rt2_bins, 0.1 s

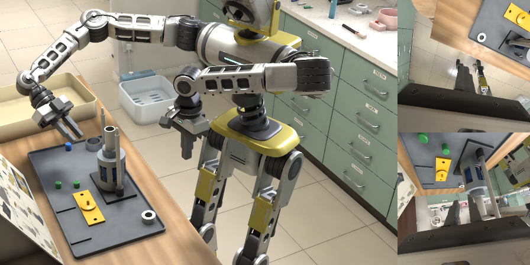R 486 -278 1012, -12 80 -58, -99 -14 1, 21. L 408 76 1080, 0 1 -100, -21 -98 -1, 0. Camera 1332 833 1909, -66 -52 -54, -64 77 4

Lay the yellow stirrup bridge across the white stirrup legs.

0 139 144 119 107 126 127 205 128 128 128 128 128 128 255
